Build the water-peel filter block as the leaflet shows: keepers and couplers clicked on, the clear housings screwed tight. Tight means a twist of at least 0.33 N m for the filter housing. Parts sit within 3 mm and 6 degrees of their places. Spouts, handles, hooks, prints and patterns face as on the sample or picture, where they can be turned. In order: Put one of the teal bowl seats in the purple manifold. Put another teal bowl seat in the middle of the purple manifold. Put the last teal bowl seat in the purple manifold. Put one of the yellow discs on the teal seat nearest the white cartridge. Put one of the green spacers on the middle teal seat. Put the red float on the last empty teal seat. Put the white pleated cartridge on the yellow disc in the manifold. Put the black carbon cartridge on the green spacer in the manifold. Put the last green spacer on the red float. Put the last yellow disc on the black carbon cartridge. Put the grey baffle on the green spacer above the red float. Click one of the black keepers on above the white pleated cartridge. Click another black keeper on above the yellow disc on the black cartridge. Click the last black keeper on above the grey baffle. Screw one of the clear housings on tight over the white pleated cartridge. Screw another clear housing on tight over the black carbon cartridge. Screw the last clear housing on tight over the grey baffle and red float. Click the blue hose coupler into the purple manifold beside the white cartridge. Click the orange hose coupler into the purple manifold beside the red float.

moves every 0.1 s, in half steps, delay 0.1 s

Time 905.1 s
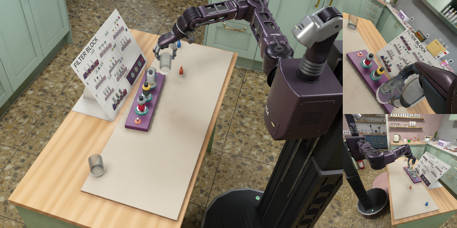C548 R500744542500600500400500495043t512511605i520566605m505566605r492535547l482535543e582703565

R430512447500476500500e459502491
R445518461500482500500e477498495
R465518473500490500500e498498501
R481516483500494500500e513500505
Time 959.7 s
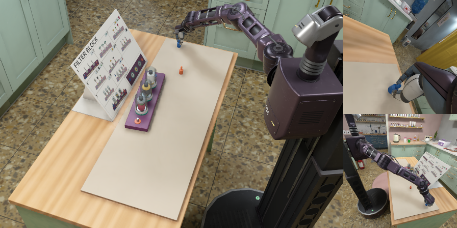C548 R520786627500600499458501591006t513525604i513552605m505537562r492534555l483533550e573709563

Rt500504500i501496500
Rt500504500i500496500
Rt500505500i500495500
Rt500505500i500495500
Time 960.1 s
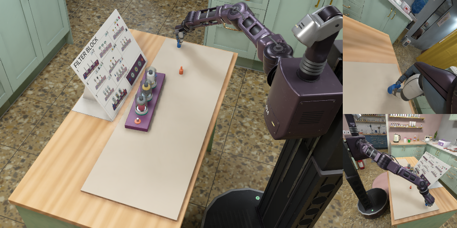C548 R520786627500600499458501591001t513529605i514548606m505537563r492534555l483533550e573709563

Rt500503499i500496499
Rt500507497i501493497m500500499l500500499
Rt501511496i502489495m500500497r500500497l500500498
Rt501514495i502489495
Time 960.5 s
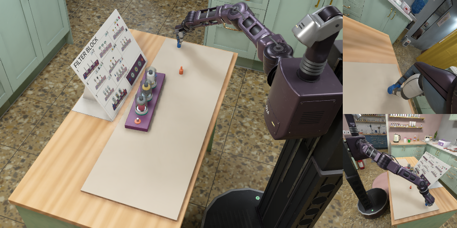C548 R520786627500600499458501591000t512529605i514545606m505536563r492534555l483533550e573709563

Rt502516495i502490495m500500497l500500498
R502492476i502489495m500500497r500500498l500500498
R495484470500498498500r500500498
R484478461500494498500
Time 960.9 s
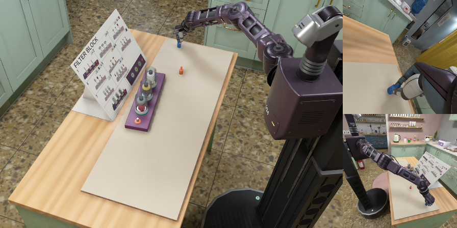C548 R520785626500600499458501591000t512531605i514546606m505537559r492534552l482533547e573709563

R473476449500490500500i503486495m500500497r500500498l501501498
R458480431498484500500
R449484418499482498500
R445486409500480498500t502513496i500485494m500500498r500501498l500500498
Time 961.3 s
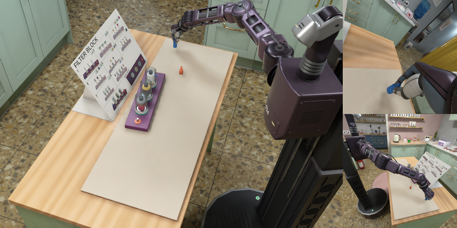C548 R514780618500600500451500587000t512532604i516546606m505537556r492534550l483534545e576707564

R446488405500478500500
R448486404500478500500
R451484402498476500500t505513496m500501499r500501499l500501499
R455486399498476500500
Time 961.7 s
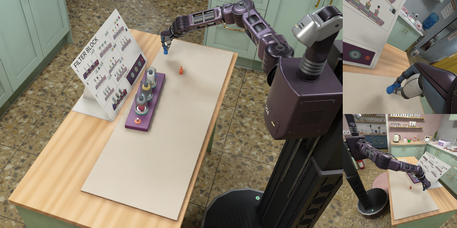C548 R502776600500600501439499579000t511532605i518545606m505537554r492535548l482534543e575707563

R460486398498478500500t507512496i498487495m500501499
R465486402500478500500t506510496i497489495r499501499
R470488407500478500500t505509497i498490496
R477498423498482500500t504511497
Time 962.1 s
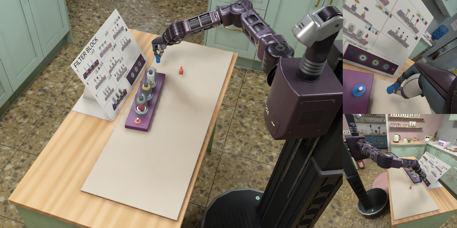C548 R494772579500600501426499567000t513531605i515546606m505538553r492536547l482535543e573706563

R482506436498486500500t502512496i502489496
R490512457500490498500
R494512474500494498500t501512496i502488496
R495508487t500512496
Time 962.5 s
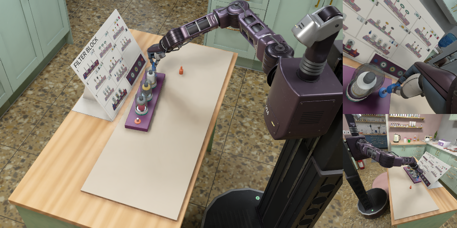C548 R491773566500600501419500559000t516531605i514546606m505538553r491536547l482535543e570707562

R497504493498498500500i502487495
hold
R499502498500500500500t500513496
Ri502487495
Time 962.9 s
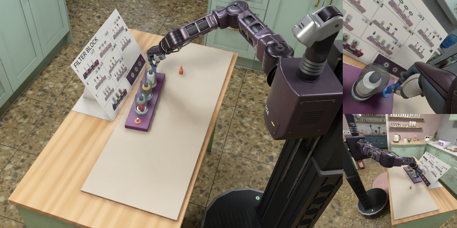C548 R490773565500600500418500558000t515531605i514546606m505538553r491536547l482535543e569707562

Rt500513495
Ri503486495
hold
hold
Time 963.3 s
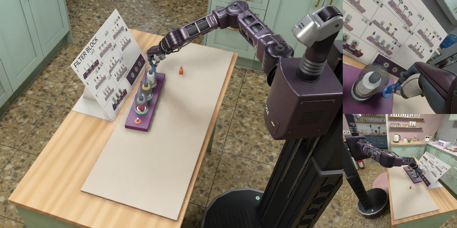C548 R490773565500600500418500558000t515532605i514546606m505538553r491536547l482535543e569707562

hold
Ri499485494
hold
hold
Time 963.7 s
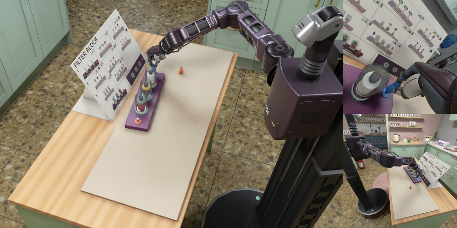C548 R490773565500600500418500558000t513532605i516546606m505538553r491536547l482535543e569707562

hold
hold
hold
R498512500
R499520504
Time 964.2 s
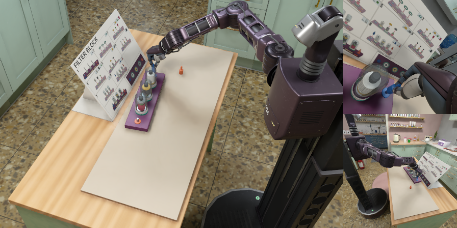C548 R490773565500600500418500558000t513531605i514546606m505538553r491536547l482535543e569707562

R500524502
R499524498
R499522496
R499518496
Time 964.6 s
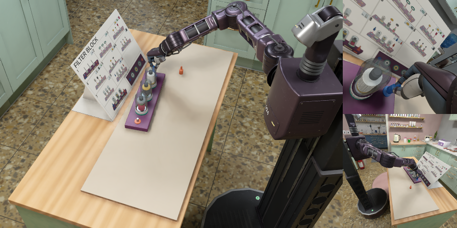C548 R490777566500600500418500558000t513531605i514546606m505538553r491536547l482535543e568708561

R499512496
hold
hold
R499518498
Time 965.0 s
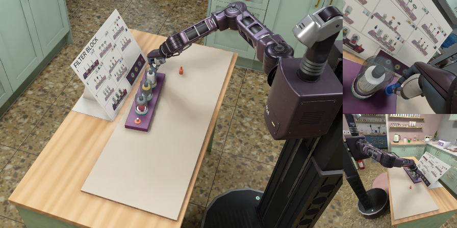C548 R490779565500600500418500558000t513531605i514545606m505538553r491536547l482535543e568708561

R499526498
R499532498
R499540498t501514495
R500540500
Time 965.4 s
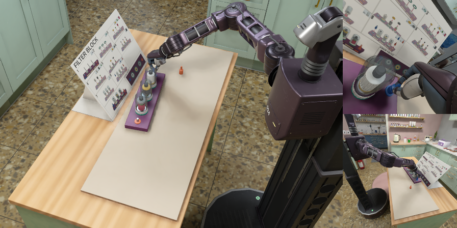C548 R490779565499600500418499558000t513531605i514545606m505538553r491536547l482535543e567708561

R500536500
R500524500
R500512500
R500504500
